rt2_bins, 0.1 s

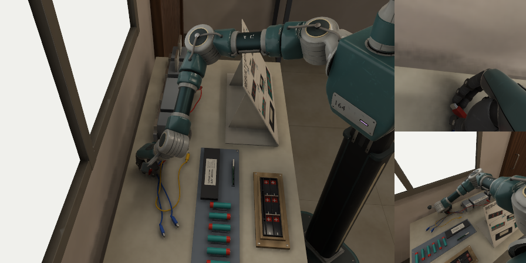R 514 -362 16, 0 0 -100, 31 -95 0, 17, tips 15 31 124, 23 63 125, 7 63 125, -10 41 61, -22 40 54. Base. Camera 825 388 1012, -39 -58 -71, -83 55 1

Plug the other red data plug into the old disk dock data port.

0 128 128 133 131 129 128 209 128 128 128 128 128 128 128 128 128 128 128 129 128 128 128 128 128 128
